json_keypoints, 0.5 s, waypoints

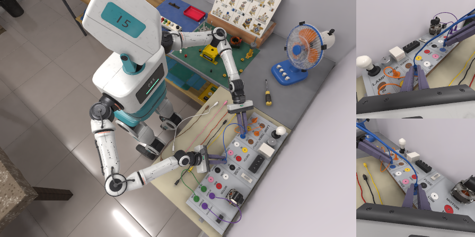R 603 -66 74, 65 51 -57, 62 -79 0, 12. L 626 137 73, 59 -58 -57, -70 -71 0, 12. Base. Camera 564 -332 1096, -26 31 -91, 84 54 -6
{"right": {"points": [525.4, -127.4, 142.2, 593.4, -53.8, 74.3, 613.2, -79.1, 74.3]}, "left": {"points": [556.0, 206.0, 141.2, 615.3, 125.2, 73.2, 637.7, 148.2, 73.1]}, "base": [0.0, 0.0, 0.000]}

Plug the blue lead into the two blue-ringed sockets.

{"right": {"points": [526.5, -126.6, 137.0, 597.6, -57.7, 68.5, 610.0, -73.5, 68.4]}, "left": {"points": [555.2, 205.7, 136.6, 619.4, 129.8, 68.7, 633.4, 144.1, 68.9]}}
